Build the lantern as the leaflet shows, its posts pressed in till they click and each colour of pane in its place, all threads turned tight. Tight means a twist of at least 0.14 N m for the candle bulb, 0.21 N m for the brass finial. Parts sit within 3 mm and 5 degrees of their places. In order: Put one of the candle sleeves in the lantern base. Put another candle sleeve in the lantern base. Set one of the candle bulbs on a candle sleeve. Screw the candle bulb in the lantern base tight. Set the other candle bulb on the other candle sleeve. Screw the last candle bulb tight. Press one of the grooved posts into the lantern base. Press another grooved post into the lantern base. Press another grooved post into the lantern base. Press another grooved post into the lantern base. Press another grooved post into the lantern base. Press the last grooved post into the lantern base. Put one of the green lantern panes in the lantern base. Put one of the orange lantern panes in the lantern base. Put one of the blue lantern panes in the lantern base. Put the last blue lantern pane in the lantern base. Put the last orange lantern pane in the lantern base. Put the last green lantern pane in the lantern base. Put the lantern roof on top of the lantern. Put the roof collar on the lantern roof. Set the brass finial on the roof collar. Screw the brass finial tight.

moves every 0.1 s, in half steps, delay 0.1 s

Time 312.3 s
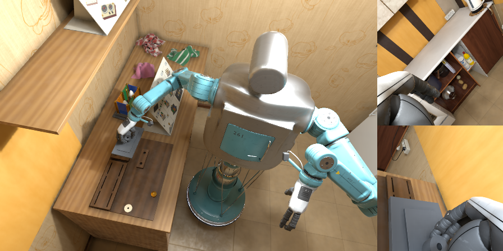C555 R437764417500600499414500448024t515527624i524565625m507566625e506720484 L597700311500600500533500594096t515512623i521394624m504394625e667685316

R436458577501502502500e492494500
R442460582502504501500e492494502
R449460588e492494502
R457464593500502500500e497492505
R466464596500502500500e498496501
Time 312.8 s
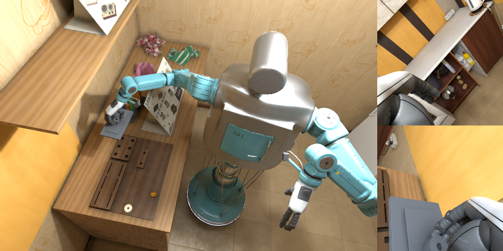C555 R422754439500600500414500450024t515527624i524565625m507566625e505719484 L597700311500600500533500594096t515512623i521394624m504394625e667685316

R475468600e501494504
R485470604e505490509
R493472605502502499500e505496505
R502474605e506494507
R508480606500502500500
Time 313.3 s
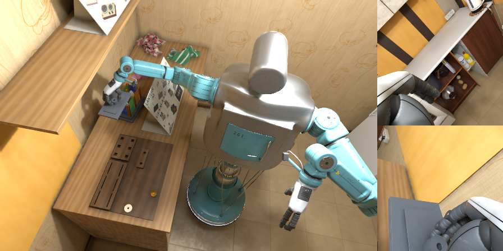C555 R417746465500600500413500451024t515527624i524565625m507566625e505718485 L597700311500600500533500594096t515512623i521394624m504394625e667685316

R510482607501504502500e507488511
R513490608e501494504
R514500606502502499500e497488505
R513516602502502499500
R512530598502502499500
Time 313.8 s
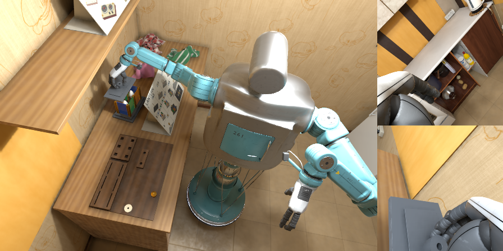C555 R420744490500600499412499452024t515527624i524565625m507566625e506715487 L597700311500600500533500594096t515512623i521394624m504394625e667685316

R509552580502504499500
R507566556
R504564530
R501548512
R501524504
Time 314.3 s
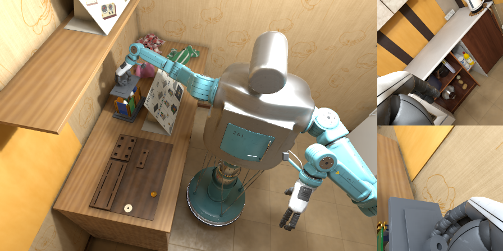C555 R422759509500600500411500454024t515527624i524565625m507566625e503714487 L596700311500600500533500594096t515512623i521394624m504394625e667685316

hold
hold
R499498498
hold
hold
R499498498498500501500
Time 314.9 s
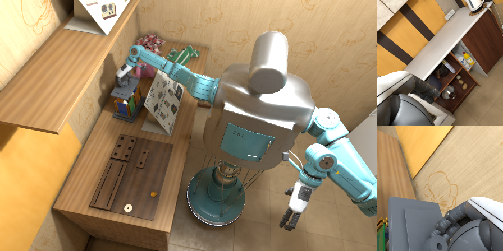C555 R422761509500600500411500454024t515527624i524565625m507566625e503715487 L597700311500600500533500594096t515512623i521394624m504394625e667685316

R499502498499500502500
R499504498t501518495
R502506499
R500506500
R500508500
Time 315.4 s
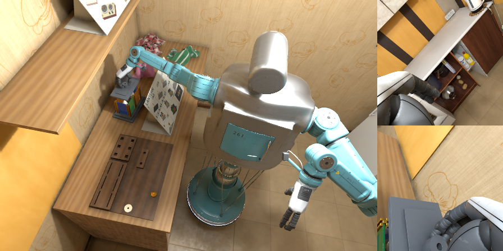C555 R422762509499600500411499454024t515527624i524565625m507566625e503715486 L597700311500600500533500594096t515512623i521394624m504394625e667685316

R500510500
R500512500
R500512500
R500512500
R502512499
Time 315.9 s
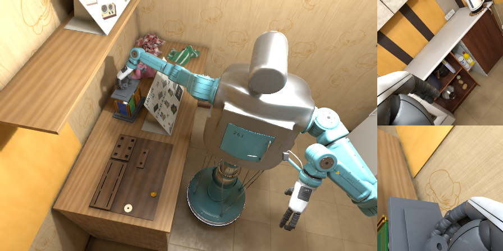C555 R422765509499600500411499454024t515527624i524565625m507566625e502716485 L597700311500600500533500594096t515512623i521394624m504394625e667685316

R500510500
R500506500
R500500500
hold
hold
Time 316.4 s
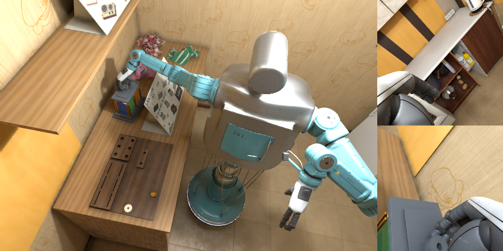C555 R422768509499600500411499454024t515527624i524565625m507566625e502717485 L597700311500600500533500594096t515512623i521394624m504394625e667685316

hold
R500508500
R500520500
R500526500
R500524500
R502518499
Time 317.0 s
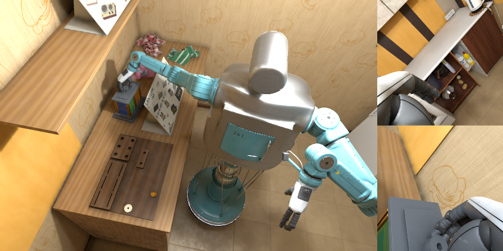C555 R422772509499600500411499454024t515527624i524565625m507566625e501717484 L597700311500600500533500594096t515512623i521394624m504394625e667685316

R502512499
R500510500
R500510500
R500510500
R500508500
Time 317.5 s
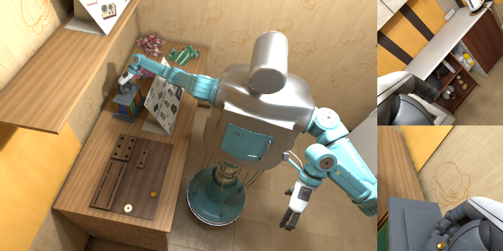C555 R422776509499600500411499454024t515527624i524565625m507566625e500718483 L597700311500600500533500594096t515512623i521394624m504394625e667685316

R499504498
hold
R500498500
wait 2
R500500500t501509498i499495499m500495498
Rt499500500i500499500m500499500
Rt500499500i500501500m500501500
R500498500t500499500i500502500m500502500
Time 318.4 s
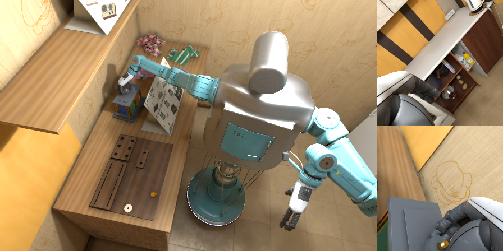C555 R422777509499600500411499454026t515525625i524565626m507567626e499718482 L597700311500600500533500594096t515512623i521394624m504394625e667685316

R500486500t500499500i500502500m500502500
R500472500499500498500t500498500i500503500m500503500
R502464499t500492500i500509500m500508500
R500466500502500499500t500491500i500510500m500508500
R500478500t500494500
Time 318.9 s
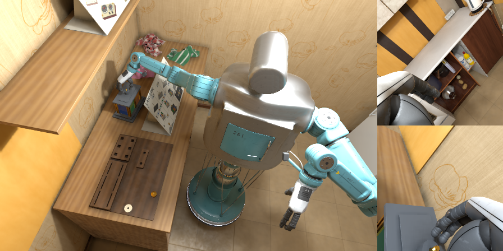C555 R422771509500600500411500454038t515520625i524573626m507574626e500717484 L597700311500600500533500594096t515512623i521394624m504394625e667685316

hold
hold
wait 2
Rt500497500i499504500m499496498
Rt500489501i496513501m498482488
Rt500479500i495521500m499469469
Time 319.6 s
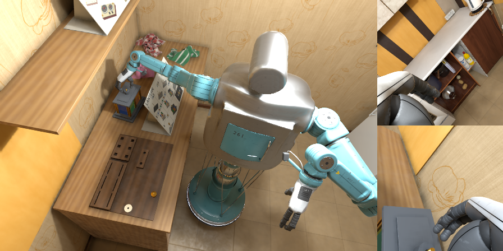C555 R422770509500600500411500454047t515516625i524578626m506576625e501717484 L597700311500600500533500594096t515512623i521394624m504394625e667685316

Rt501477498i495519499m500475460
Rt501483497i495515497m501486464
Rm501497481
Rt500496499m501499491
hold
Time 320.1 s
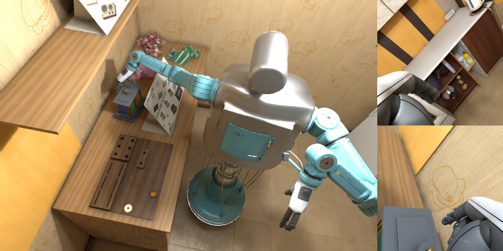C555 R422770509500600500411500454071t515489623i516605624m506544576e501717484 L597700311500600500533500594096t515512623i521394624m504394625e667685316

hold
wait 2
R503502474t500508502i499497501
R508504444500498500500t500514502i499492502
R512506414t500515500i500489502
R513506397499498498500t500512495i500488500
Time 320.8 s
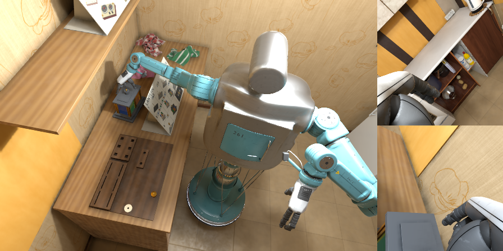C555 R423770503500600501411500454063t515495624i515602625m507544574e505720484 L597700311500600500533500594096t515512623i521394624m504394625e667685316

R515508388498496499500t500510489i500489495
R515508386t501510485i500490489
R515508386t500505491i501490485e530542467
R515506386t500503494i500497492e524540465
R514506384498498501500i500499497e519536464
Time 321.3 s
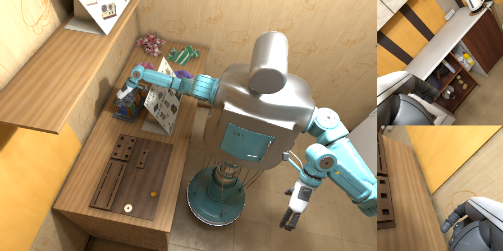C555 R426772475500600501412500452034t516513611i516582615m507544574e516731477 L597700311500600500533500594096t515512623i521394624m504394625e667685316

R513508387t500504498i500499502m500500499e515532463
R513510387500498500500t500500499i500498497m499500500e510530460
R515512386t500502500i500498499e507530457
R515514386500498500500t500503500i500496499m500500498e504530455
R515516388t500499500i500501498m500500501e501530452
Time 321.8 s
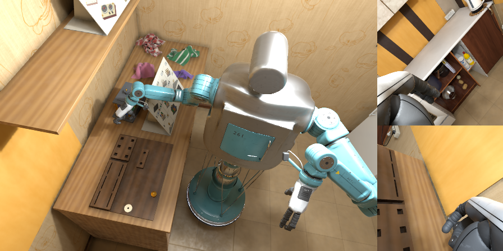C555 R430774445500600501413500451031t516515608i516579611m506544574e519740467 L597699311500600500533500594096t515512623i521394624m504394625e667685316

R513516389498498499500m500500501e498528449
R513518389e497526443
R515520388500498500500e497522445
R515520386e489512466
R513522387500498500500e475500490
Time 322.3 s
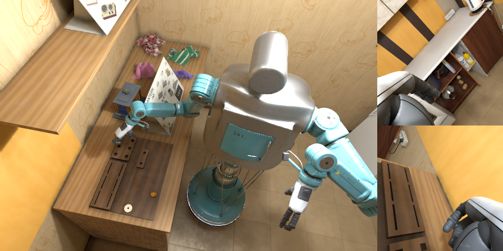C555 R434778419500600500413500450032t516515608i516580609m506544574e519747453 L597699311500600500533500594096t515512623i521394624m504394625e667685316

R514524391e465498495
R514528392498498501500e473506470
R516528390498498501500e475510455
R515528388e473508447
R514530391500498500500
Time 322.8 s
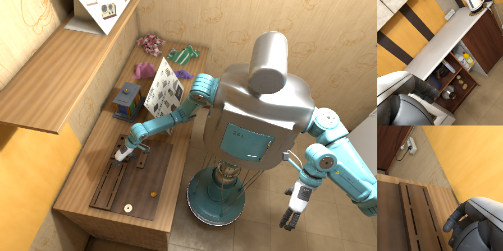C555 R437785390500600500414500449032t516514608i516580609m506544574e512748446 L597700311500600500533500594096t515512623i521394624m504394625e667685316

R512534393
R514536392498498501500e484506428
R514542392498498501500e478500435
R513548397e483496430
R512558406500496500500e490494426
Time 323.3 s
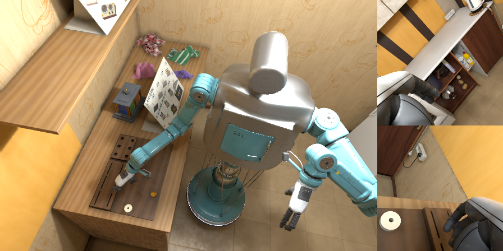C555 R441793362500600500415500448032t516514608i516580609m506544574e507750428 L597700311500600500533500594096t515512623i521394624m504394625e667685316

R512564416e483490438
R510564444e482490457
R505554472498498501500
R502532491
R501512498
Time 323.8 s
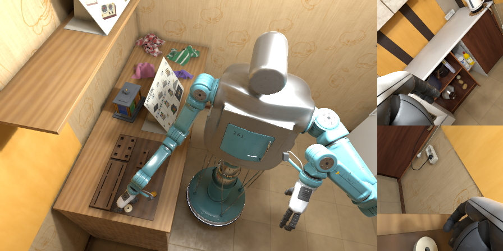C555 R444809341500600501416501446032t516514608i516580609m506544574e503748414 L597700311500600500533500594096t515512623i521394624m504394625e667685316

R500502500
hold
hold
hold
R498512501
R498524499
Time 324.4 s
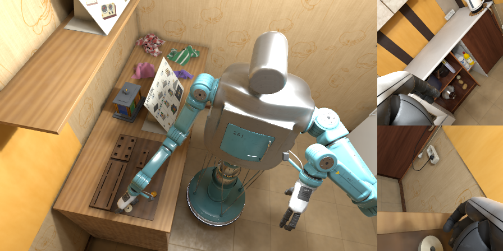C555 R444812341500600500416500446032t516514608i516580609m506544574e504748414 L597700311500600500533500594096t515512623i521394624m504394625e667685316

R498530499
R500528500
R501518502
Ri500500501
hold
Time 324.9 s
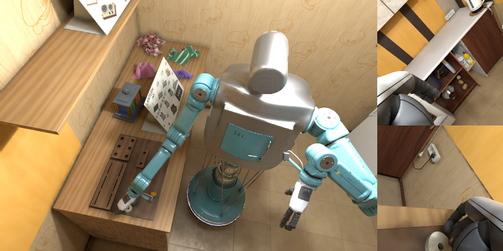C555 R443816340500600500416500446032t516515608i516580608m506544574e503747411 L597699311500600500533500594096t515512623i521394624m504394625e667685316

hold
R502508501t501505499i501495499
R503508503
hold
R503504503t500505499i500495500
hold
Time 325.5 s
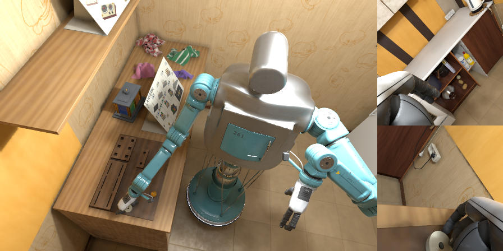C555 R443817341500600500416500446026t516518607i517575607m506544574e503747412 L597700311500600500533500594096t515512623i521394624m504394625e667685316

Ri500495500
Rt500499500i500499500
Rt500501500i500498499m500500498
Rm500500497
Rt500503500i500497500
R500502500t501503500i501496500m500500497
Rm501500497
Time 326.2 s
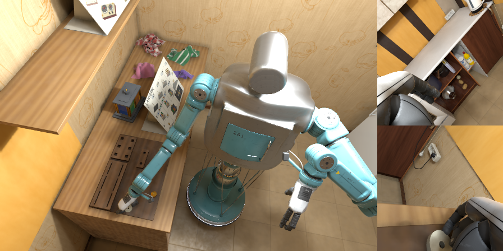C555 R444817341500600500416500446022t516521606i517572607m506544572e503747412 L597700311500600500533500594096t515512623i521394624m504394625e667685316

Rm501500497
R500500500m500500497
R500484500
R501468502t500504499m500500497
R498454509500502500500
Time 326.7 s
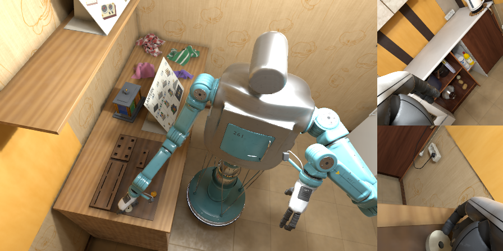C555 R444817341500600500416500446022t517521607i517571607m506544568e503748412 L597700311500600500533500594096t515512623i521394624m504394625e667685316

R497452519500504500500
R493446541500506500500
R491440565500508500500
R488442586500508500500
R487448597500508500500
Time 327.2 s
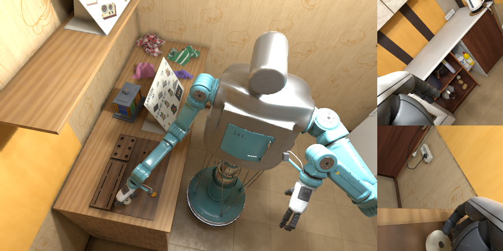C555 R443803349500600500414500449021t517521607i517571608m507544565e505749422 L597700311500600500533500594096t515512623i521394624m504394625e667685316

R487456603502506499500
R487462605502506499500
R488468607500506500500
R486470608500506500500
R484470608
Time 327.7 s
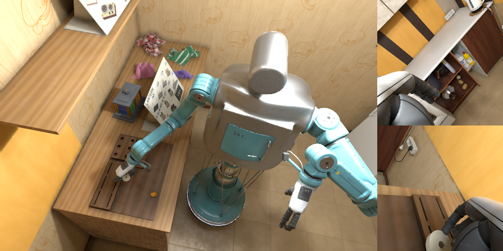C555 R439791375500600500411500454021t517521607i517571608m507544565e507748444 L597700311500600500533500594096t515512623i521394624m504394625e667685316

R486472608502504499500
R486474609500506500500
R486472609500506500500
R486472609500506500500
R486472608502506499500
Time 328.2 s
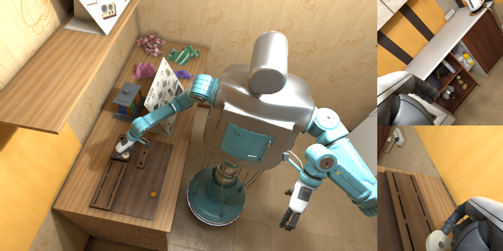C555 R436784404500600500409499458021t517521607i517571608m507544565e511740464 L597700311500600500533500594096t515512623i521394624m504394625e667685316

R486474608
R486472608500504500500
R486472609500506500500
R486474609500506500500
R486474609500506500500
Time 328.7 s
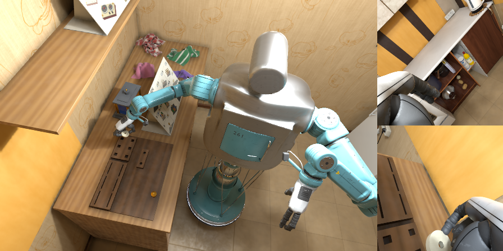C555 R432776432500600500407500462021t517521607i517571608m507544565e516729480 L597700311500600500533500594096t515512623i521394624m504394625e667685316

R486472609500506500500e519472526
R486472609e519494507
R488474607502504499500e513498503
R486474608502506499500e505496503
R486474609500506500500e497494503
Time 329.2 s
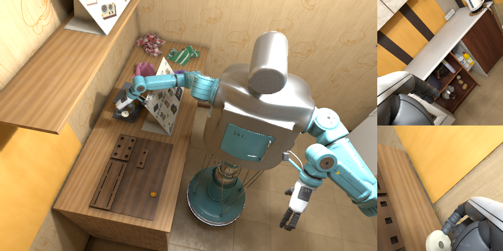C555 R428769460500600500406500466021t517521607i517571608m507544565e521723486 L597700311500600500533500594096t515512623i521394624m504394625e667685316

R486476609500506500500e491486511
R486478609502506499500e483478515
R485484612502506499500e474488505
R486492609500508500500e469492500
R487510603500510500500
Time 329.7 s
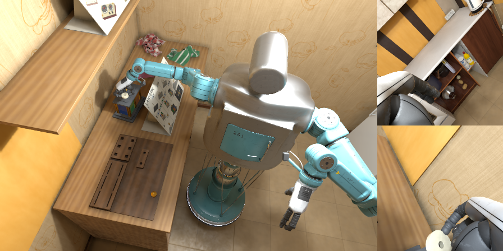C555 R425763489500600500404500471021t517521607i517571608m507544565e517719488 L597699311500600500533500594096t515512623i521394624m504394625e667685316

R490524592502510499500
R493534564502508501500
R497538534
R499526511502502499500
hold
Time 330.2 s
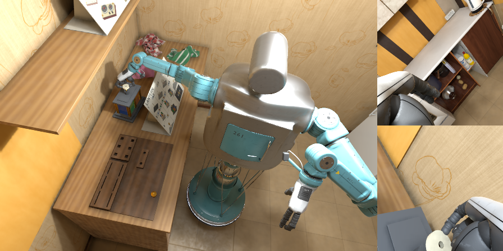C555 R422769509500600499403500477021t517521607i517571608m507544565e510718487 L597700311500600500533500594096t515512623i521394624m504394625e667685315

hold
R500500500
hold
R498502501
R498504501
R498506501501500502500
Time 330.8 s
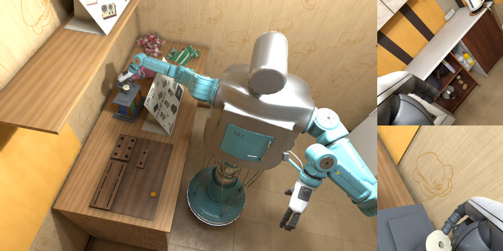C555 R422771509500600500403500478021t517521607i517571608m507544565e509718487 L597700311500600500533500594096t515512623i521394624m504394625e667685315

R498510501
R500512500
R500514500
R500514500
R500514500
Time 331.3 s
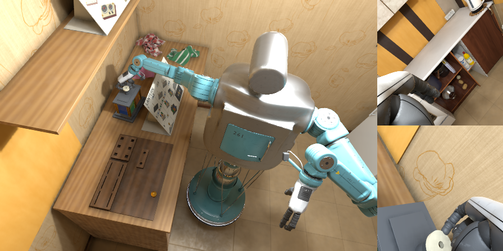C555 R422773509500600500403500478021t517521607i517571608m507544565e509719486 L597700311500600500533500594096t515512623i521394624m504394625e667685315

R500514500
R500516500
R500512500
hold
R500502500
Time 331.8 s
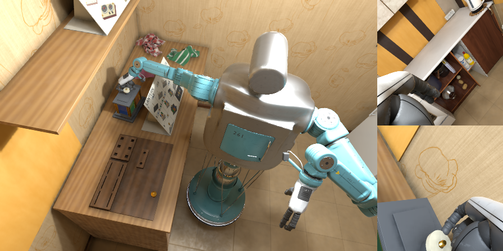C555 R422777509499600500403499478021t517521607i517571608m507544565e508720485 L597700311500600500533500594096t515512623i521394624m504394625e667685315

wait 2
Rt501502499i500497499
Rt500501500i500499500
Rt500499500i500501500
R500498500t499498500i500501500
R500486500t499498500i500502500
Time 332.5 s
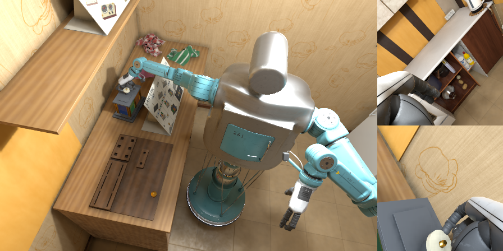C555 R422777509499600500403499478022t517521607i517572608m507544565e508720485 L597700311500600500533500594096t515512623i521394624m504394625e667685315

R500472500t499497500i500502500
R500464500t499495502i499506501m500500501
R500466500m500500505
R498478501499500498500m500500506
Rm500500506
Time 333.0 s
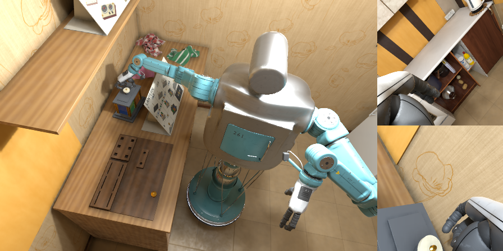C555 R422771509499600500402500478030t516516608i516578609m507544567e509718487 L597700311500600500533500594096t515512623i521394624m504394625e667685315

Rm500500504
Rm500500503
hold
Rt500499501i499501503
Rt501495507i500507510m499501512
Rt504487513i502516515m498509532
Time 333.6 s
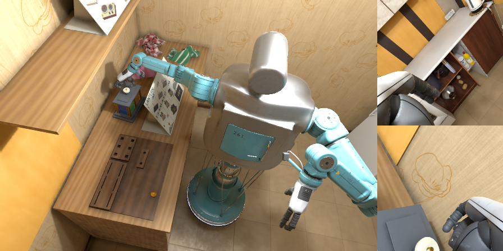C555 R422770509500600500402500478032t515514609i516580610m507544574e509717487 L597700311500600500533500594096t515512623i521394624m504394625e667685315

Rt499480513i504522511m499538547
Rt498481508i505517505m501559537
Rt499486502i506508501m502544518
Rt499494499i505502500m502526501
Rm500512499
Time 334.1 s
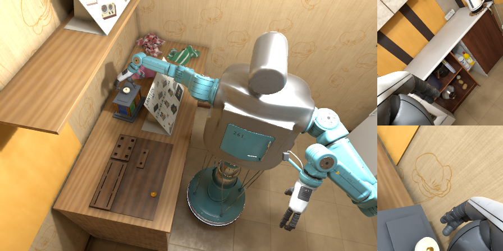C555 R422770509500600500403500478095t516490624i521605624m506595626e509717487 L597700311500600500533500594096t515512623i521394624m504394625e667685315

Rt499499500
hold
hold
hold
R503502474t500511502i500495501m500494500
R508506446t500516502i500489501m500489500
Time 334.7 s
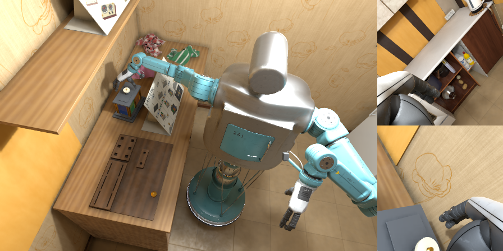C555 R422770509500600500403500478096t515488623i524606624m506607625e509717487 L597700311500600500533500594096t515512623i521394624m504394625e667685315

R511508418t500515501i500488501m500488500
R513510401t500510500i500489500m500488500
R512512393t500509500i500489500m500488500
R514512391t500511500i500489500m500488500
R514512391t500505500i500490500m500489500e523536471
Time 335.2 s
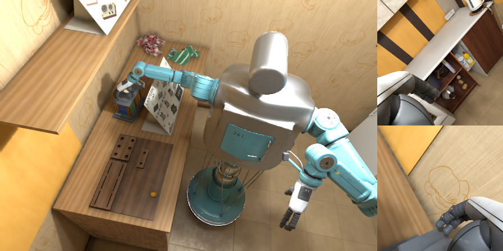C555 R424772488500600501402500478067t515507625i524588626m506589625e518724484 L597700311500600500533500594096t515512623i521394624m504394625e667685315

R514512391t500503500i500496500m500495500e518538466
R514512391498496501500t500502500i500497500m500497500
R516510390498492501500t500498500i500499500
R520510391500486500500t500503499i500497499m500497499
R523510392500482500500t500501500i500499500m501499500
